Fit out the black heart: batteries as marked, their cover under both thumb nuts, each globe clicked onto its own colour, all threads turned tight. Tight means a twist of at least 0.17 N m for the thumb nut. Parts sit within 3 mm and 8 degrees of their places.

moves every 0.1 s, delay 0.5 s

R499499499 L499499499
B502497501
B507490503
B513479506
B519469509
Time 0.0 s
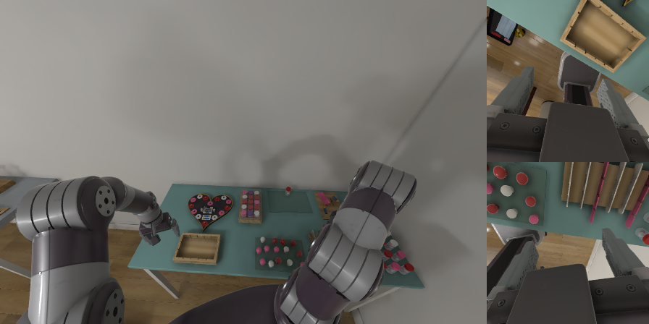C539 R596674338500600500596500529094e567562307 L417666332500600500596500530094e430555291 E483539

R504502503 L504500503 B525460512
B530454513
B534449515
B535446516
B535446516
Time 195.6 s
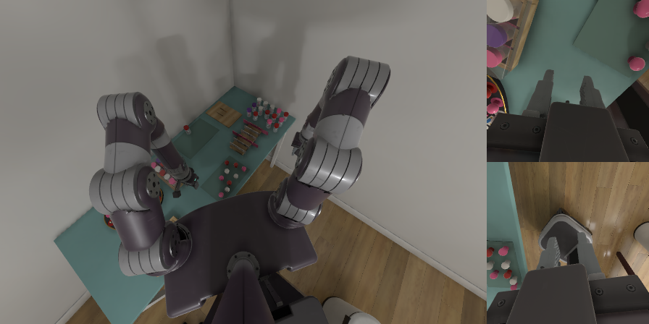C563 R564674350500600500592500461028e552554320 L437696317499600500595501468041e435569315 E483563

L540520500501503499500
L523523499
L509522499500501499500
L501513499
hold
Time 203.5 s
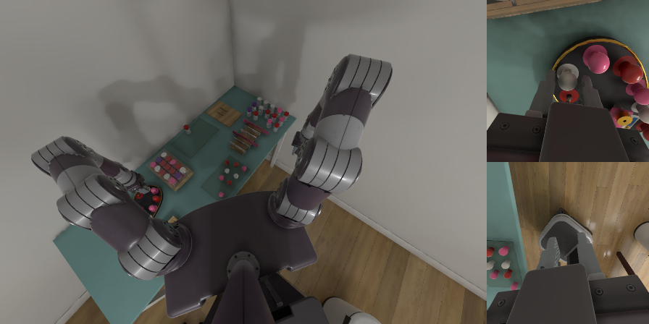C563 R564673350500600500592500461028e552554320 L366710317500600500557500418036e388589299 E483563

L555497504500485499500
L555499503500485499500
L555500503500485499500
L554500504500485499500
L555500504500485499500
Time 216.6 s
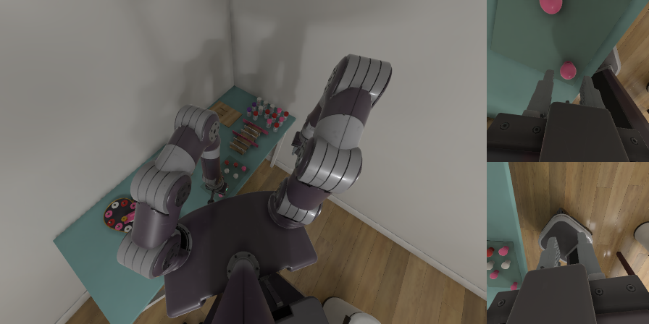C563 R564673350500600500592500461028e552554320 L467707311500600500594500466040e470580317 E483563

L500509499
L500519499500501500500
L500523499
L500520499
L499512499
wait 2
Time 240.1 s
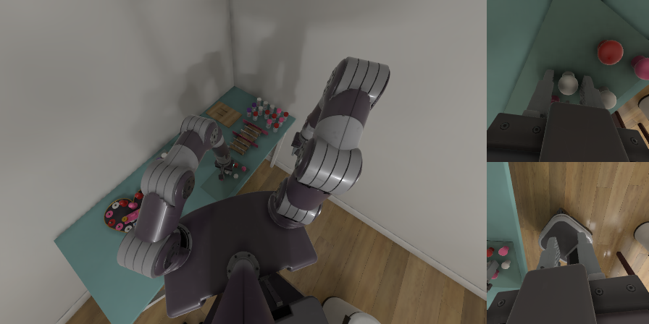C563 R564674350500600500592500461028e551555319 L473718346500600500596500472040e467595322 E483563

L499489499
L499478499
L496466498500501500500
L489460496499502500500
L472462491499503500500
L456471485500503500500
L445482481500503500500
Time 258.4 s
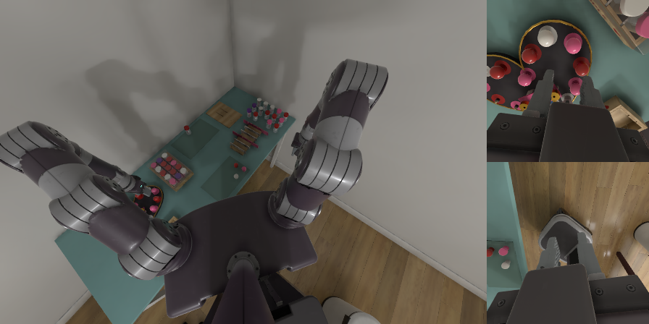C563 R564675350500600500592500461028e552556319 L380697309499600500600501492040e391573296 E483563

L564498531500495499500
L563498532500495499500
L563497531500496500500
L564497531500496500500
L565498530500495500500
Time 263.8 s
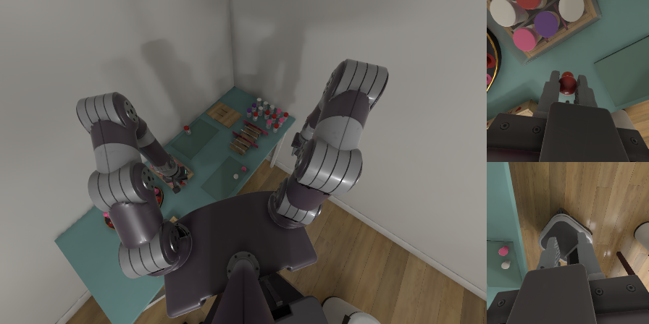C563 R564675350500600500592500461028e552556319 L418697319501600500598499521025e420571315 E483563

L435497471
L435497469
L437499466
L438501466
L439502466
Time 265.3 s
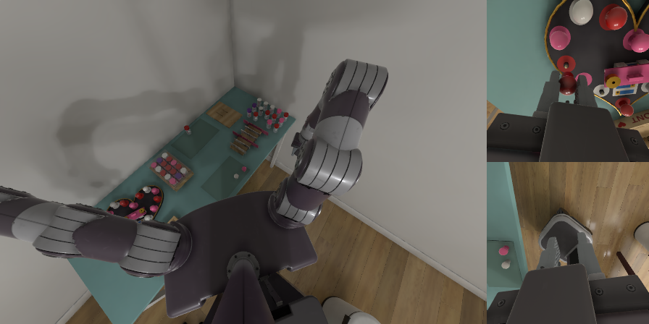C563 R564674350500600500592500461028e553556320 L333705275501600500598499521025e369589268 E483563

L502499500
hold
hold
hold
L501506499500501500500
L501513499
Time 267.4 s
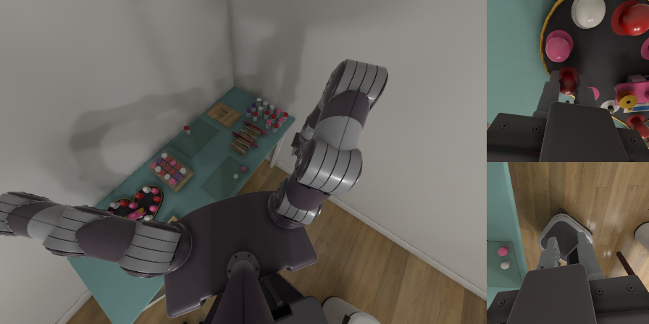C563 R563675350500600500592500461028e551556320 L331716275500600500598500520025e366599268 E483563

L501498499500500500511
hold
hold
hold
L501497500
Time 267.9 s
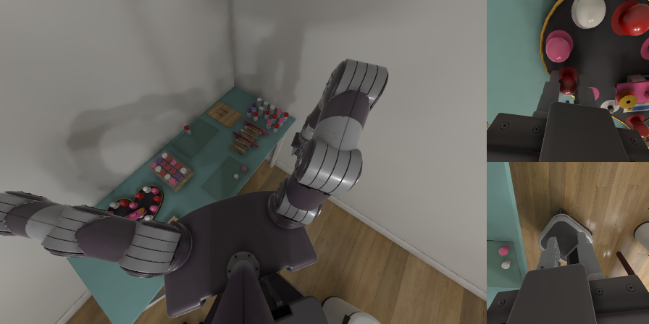C563 R564674350500600500592500461028e552556320 L333715274500600500598500520025e368598268 E483563

L501489500
L502479500
L507469502500501500500
L515464505500502500504
L531468513500504500500
L547477520500506500500
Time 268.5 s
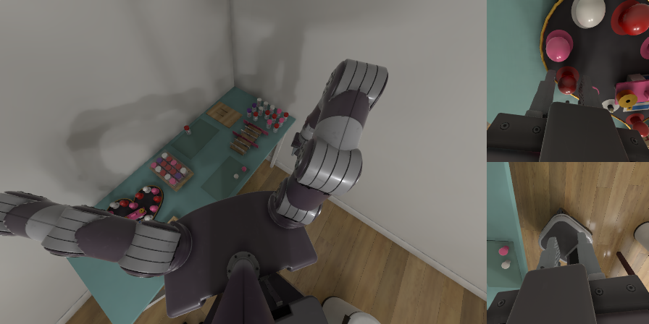C563 R564674350500600500592500461028e552556320 L333715274500600500598500520036e367598268 E483563

L557487525500507500500
L561495526500507499500
L562499526500507499500
L562500526500507499500
L563499527500507499500
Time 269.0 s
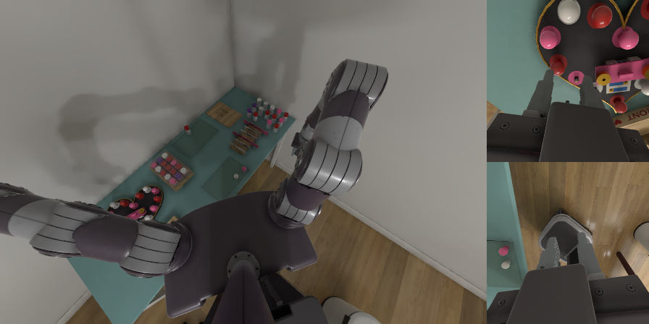C563 R564674350500600500592500461028e552556320 L339700278500600500599500517040e372582270 E483563

L563499527500507499500
L563500527500507500500
L563500526500507500500
L562499527500507499500
L563499527501508499500
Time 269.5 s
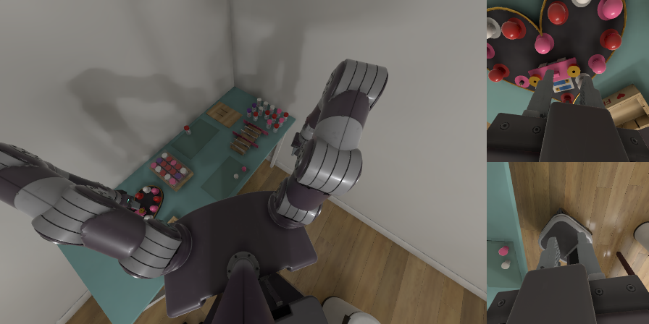C563 R564674350500600500592500461028e552556320 L370697292499600500600501504040e384572285 E483563

L562499526501508499500
L561500526501507499500
L562500526500507499500
L561500527500507499500
L561500527501507499500
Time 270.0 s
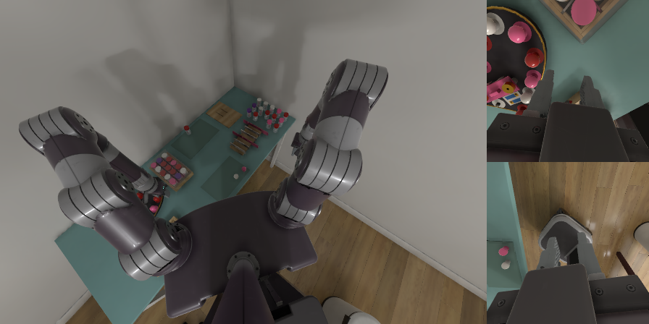C563 R564675350500600500592500461028e552556319 L403697307499600499600501491040e406570306 E483563

L561499527501507499500
L562499528500507499500
L563498530500508500500
L563498530501508500500
L562500527501507499500
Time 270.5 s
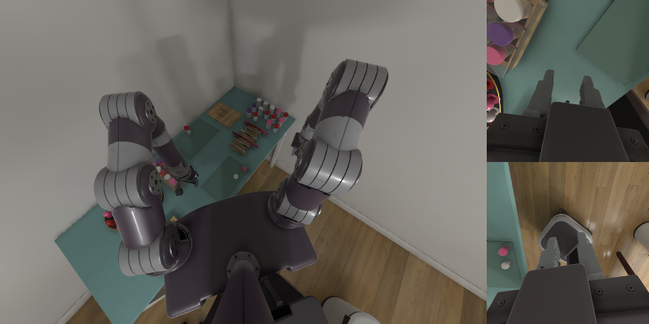C563 R564675350500600500592500461028e552556319 L436697321499600499598501478040e438570318 E483563

L562502526500507498500
L559506525500507498500
L550514521500506499500
L537521515501505499500
L521523509501503499500
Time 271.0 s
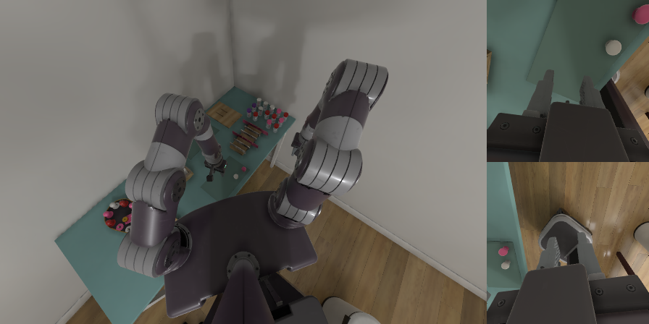C563 R564675350500600500592500461028e551556319 L468697337499600500594501465040e464573317 E483563

L507520503501502499500
L501512500
hold
hold
hold
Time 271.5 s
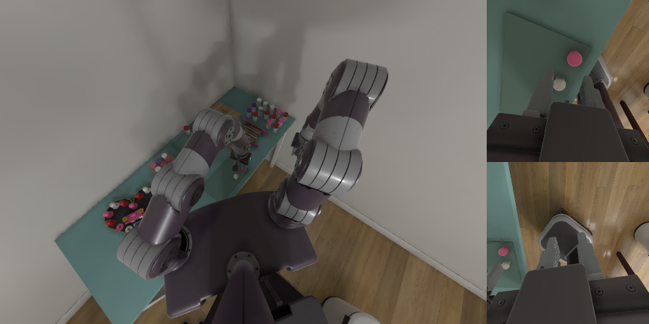C563 R563675350500600500592500461028e551555319 L495703349499600500589501455040e480586317 E483563

hold
hold
L498499499
hold
hold
hold
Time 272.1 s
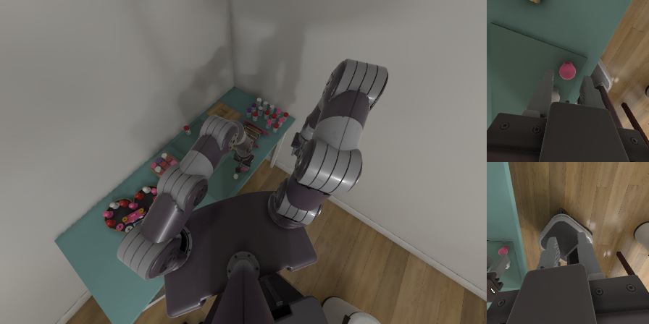C563 R564675350500600500592500461028e551556319 L498709350500600500588500453040e482592318 E483563

L500509499
L500519499
L499523498
L499520499
L499512499
hold
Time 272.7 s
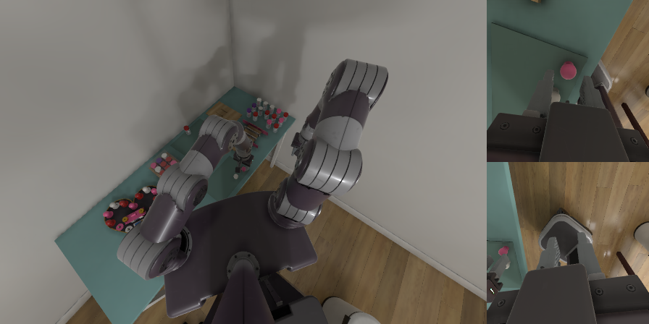C563 R564675350500600500592500461028e551556319 L497709350500600500588500453040e481591318 E483563

L500499499
L500499499
L500499499500500500460
hold
hold
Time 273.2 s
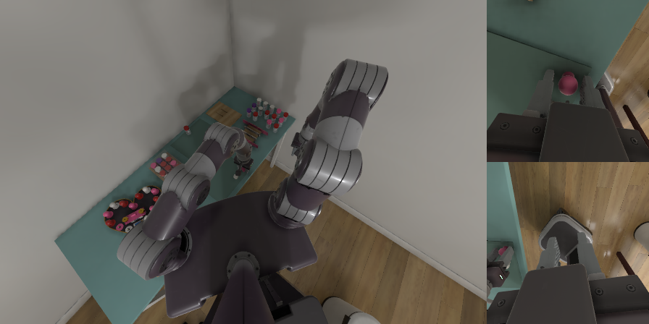C563 R564675350500600500592500461028e551556319 L497719350500600500588500453040e482601319 E483563

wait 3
L499489499
L498477499
L495464497500501500500
L488458493500503500500
L472462485499505500500
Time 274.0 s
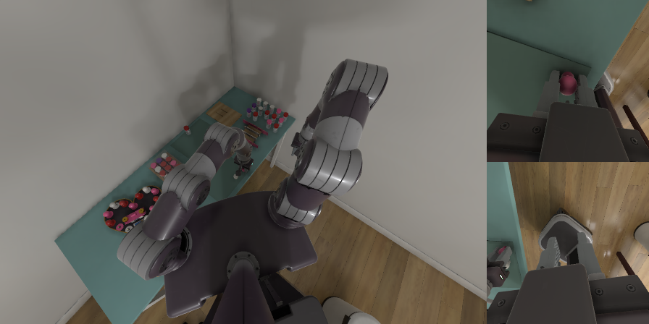C563 R564675350500600500592500461028e551556319 L497718350500600500588500453026e482601319 E483563

L455471477499506500500
L444483471499507500500
L439493468499508501500
L438498468500508501500
L438500467500507501500
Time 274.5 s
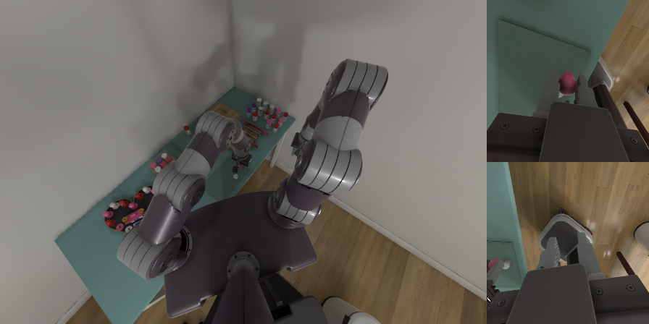C563 R563675350500600500592500461028e551556319 L494703348500600501587500451026e480587317 E483563

L437500467499507501500
L437500467499508501500
L437499467500508500500
Re500500499 L438499468500508500500e441499495
L437499468500508501500
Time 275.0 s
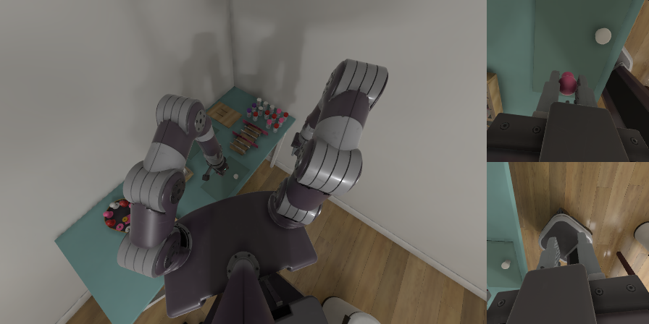C563 R564675350500600500592500461028e552556319 L464697333501600501580500439026e463572317 E483563

L438500468500507501500
L438500467500507502500
L439500467499508502500
L439500468499508501500
L438500468500507501500
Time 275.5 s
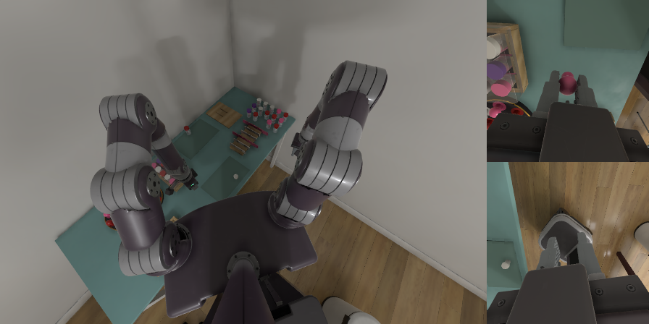C563 R564675350500600500592500461028e552557319 L431698316501600500570499428026e435571316 E483563

L438500468500507501500
L438500468499508501500
L437499468499508501500
L437499469500508501500
L435499470500507501500
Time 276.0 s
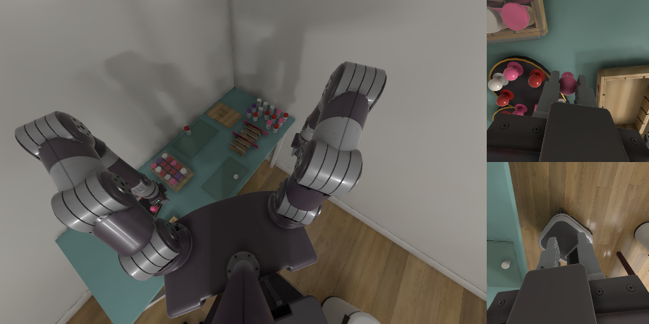C563 R564675350500600500592500461028e552557319 L399698299501600500559500419026e402571301 E483563

L438501469500507501500
L446508470500507501500
L455514475500506501500
L471517484500504501500
L486518492499503501500
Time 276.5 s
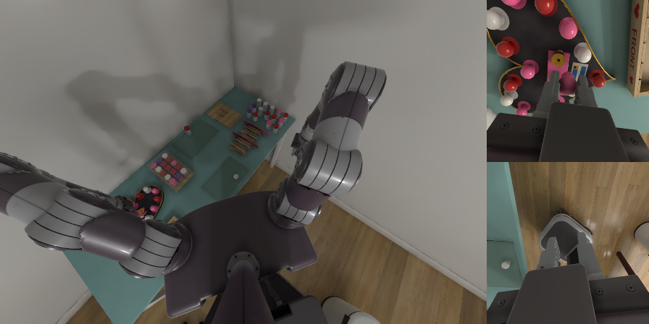C563 R564675350500600500592500461028e552557319 L367698282501600500547500412026e381573279 E483563

L496512497
hold
hold
hold
hold
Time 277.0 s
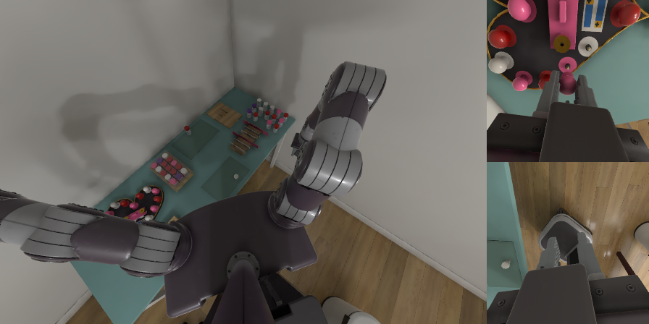C563 R564675350500600500592500461028e552557320 L345705270501600500538500407026e372582266 E483563

hold
L501499500
hold
hold
hold
Re497503495 L501506499
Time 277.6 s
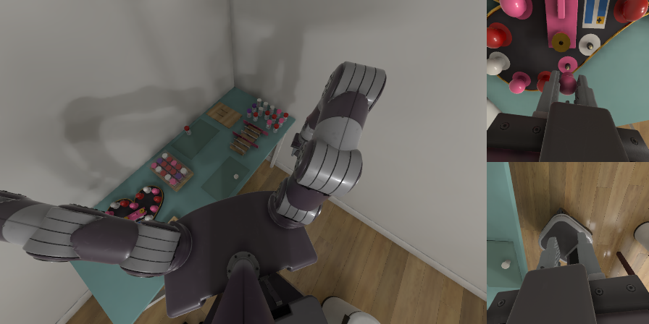C563 R564675350500600500592500461028e552557320 L344707270500600500537499407026e371586266 E483563

L502513499
L502515499501500500500
L500512500
L501512500
L501510500
L501509499
L501508499
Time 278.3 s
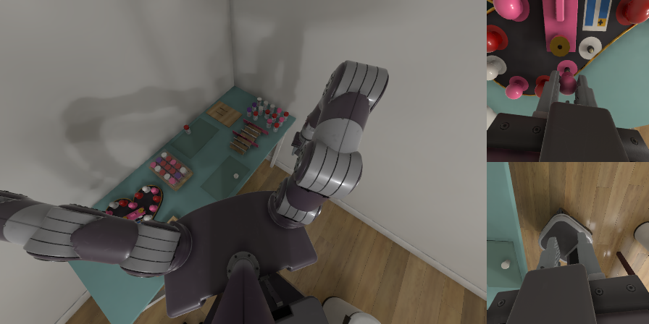C563 R564673350500600500592500461028e552555318 L344708270500600500537500407026e370586266 E483563

L501508499
L501510499
hold
hold
L501504499
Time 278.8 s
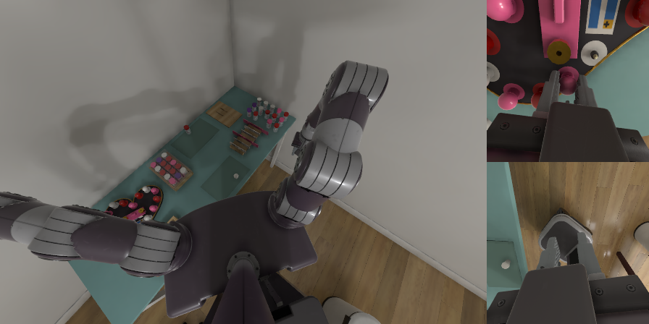C563 R564673350500600500592500461028e551555318 L344714270500600500537500407026e369592266 E483563

L501499499
L501498499
hold
hold
L501498499500500500511
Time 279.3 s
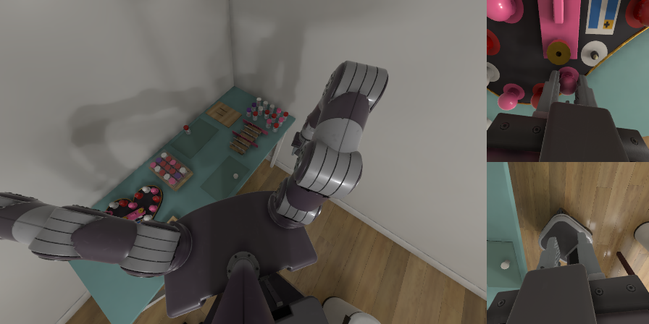C563 R564674350500600500592500461028e551556319 L343714270499600500537501407026e368593266 E483563

hold
hold
hold
L501497500
L501489500
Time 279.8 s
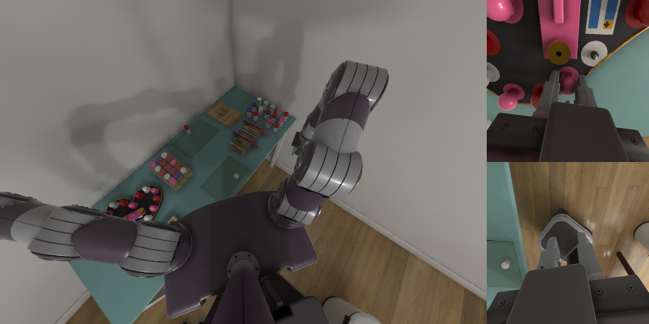C563 R564673350500600500592500461028e552555318 L344714270500600501537500407025e369592266 E483563

L502478500
L507468502500498500500
L516463507500497500504
L533469515500495500500
L549479522500492499500
L559489527500491499500
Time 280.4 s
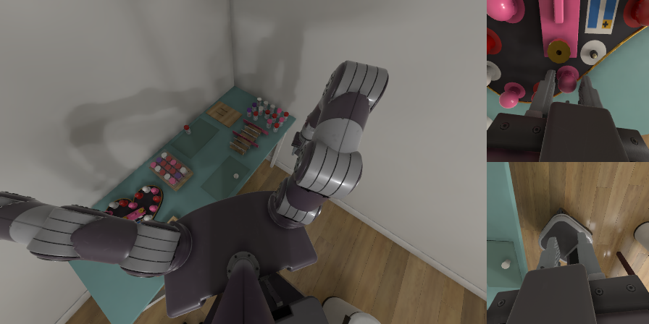C563 R564673350500600500592500461028e552555318 L344712270500600500537500407037e370590265 E483563

L563495528500491499500
Re500500499 L564499528500491499500e522492539
L563500528500491500500
L562499529500491499500
L563499530501491499500
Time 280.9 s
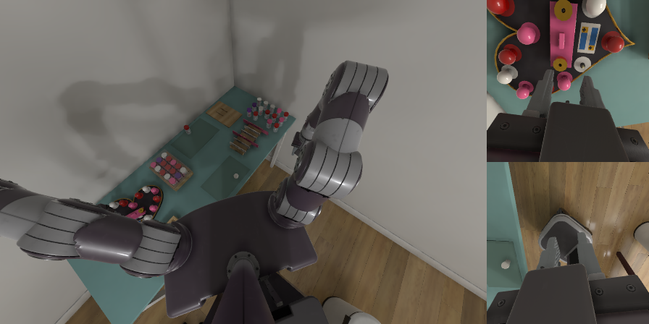C563 R564673350500600500592500461028e552555318 L357697276500600500544501410041e378574271 E483563

L564499528501491499500
L564500528501491499500
L564500528501491499500
L563500528501491499500
L563500529501491499500
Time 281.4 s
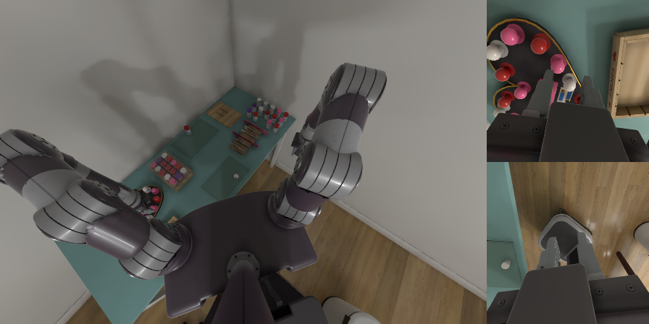C563 R564674350500600500592500461028e552556318 L390697292499600500559500419041e393570291 E483563

L564500529501491498500
L564500528501491498500
L562500528500491499500
L562500529500491499500
L563500530501491499500
